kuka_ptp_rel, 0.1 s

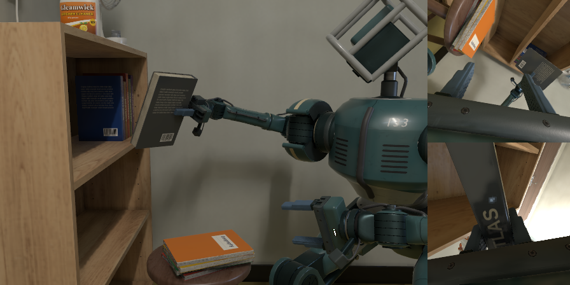R joints 98 143 -82 113 -14 38 82, 261 -574 444, 99 11 6, -7 90 -44, 32. L joints 78 43 -106 129 -40 -4 34, 321 -68 219, 8 -98 -20, 28 -17 95, 76. Torso joints 23. Camera 996 397 528, -67 -72 -16, -73 68 0

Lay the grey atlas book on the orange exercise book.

R: PTP_REL {A1 2.64, A2 -0.28, A3 -2.26, A4 0.42, A5 -0.42, A6 2.46, A7 -3.78}
R: GRIP(17.8)
